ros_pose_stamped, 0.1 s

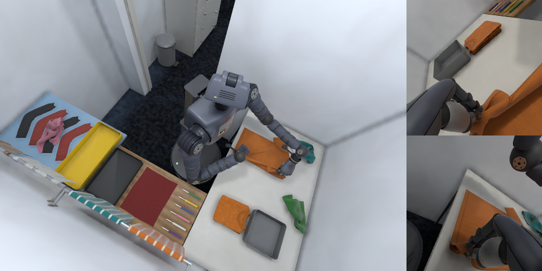R 275 94 848, 0 0 -100, -7 100 0, 0, tips 15 40 125, 22 51 126, 4 49 127, -12 47 122, -28 49 109. L 561 185 883, 0 0 -100, -24 97 0, 0, tips 15 -43 123, 23 -52 126, 4 -50 126, -12 -47 122, -28 -49 110. Base. Camera 252 -466 2085, -18 35 -92, 71 69 12
right_pose: {position: {x: 0.2746, y: 0.0936, z: 0.8481}, orientation: {x: -0.033, y: 0.999, z: 0.001, w: 0.001}}
right_gripper: {position: 0.0000}
right_thumb: {thumb_x: 0.0147, thumb_y: 0.0404, thumb_z: 0.1245}
right_index: {index_x: 0.0220, index_y: 0.0510, index_z: 0.1259}
right_middle: {middle_x: 0.0041, middle_y: 0.0493, middle_z: 0.1266}
right_ring: {ring_x: -0.0125, ring_y: 0.0470, ring_z: 0.1221}
right_little: {little_x: -0.0279, little_y: 0.0486, little_z: 0.1091}
left_pose: {position: {x: 0.5613, y: 0.1850, z: 0.8831}, orientation: {x: 0.119, y: -0.993, z: 0.001, w: 0.001}}
left_gripper: {position: 0.0000}
left_thumb: {thumb_x: 0.0147, thumb_y: -0.0426, thumb_z: 0.1234}
left_index: {index_x: 0.0225, index_y: -0.0517, index_z: 0.1261}
left_middle: {middle_x: 0.0045, middle_y: -0.0502, middle_z: 0.1263}
left_ring: {ring_x: -0.0125, ring_y: -0.0470, ring_z: 0.1220}
left_little: {little_x: -0.0276, little_y: -0.0491, little_z: 0.1096}
base: {forward: 0.0000, left: 0.0000, turn_left: 0.000}

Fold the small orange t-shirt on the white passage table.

right_pose: {position: {x: 0.2768, y: 0.0836, z: 0.8479}, orientation: {x: -0.015, y: 1.000, z: 0.001, w: 0.001}}
right_thumb: {thumb_x: 0.0220, thumb_y: 0.0855, thumb_z: 0.0955}
right_index: {index_x: 0.0176, index_y: 0.0240, index_z: 0.1107}
right_middle: {middle_x: 0.0054, middle_y: 0.0338, middle_z: 0.1179}
right_ring: {ring_x: -0.0125, ring_y: 0.0469, ring_z: 0.1221}
right_little: {little_x: -0.0278, little_y: 0.0485, little_z: 0.1091}
left_pose: {position: {x: 0.5673, y: 0.1650, z: 0.8831}, orientation: {x: 0.102, y: -0.995, z: 0.001, w: 0.000}}
left_gripper: {position: 0.0006}
left_thumb: {thumb_x: 0.0220, thumb_y: -0.0850, thumb_z: 0.0957}
left_index: {index_x: 0.0170, index_y: -0.0220, index_z: 0.1102}
left_middle: {middle_x: 0.0052, middle_y: -0.0348, middle_z: 0.1168}
left_ring: {ring_x: -0.0125, ring_y: -0.0474, ring_z: 0.1220}
left_little: {little_x: -0.0277, little_y: -0.0495, little_z: 0.1096}
base: {forward: 0.0000, left: 0.0000, turn_left: 0.031}
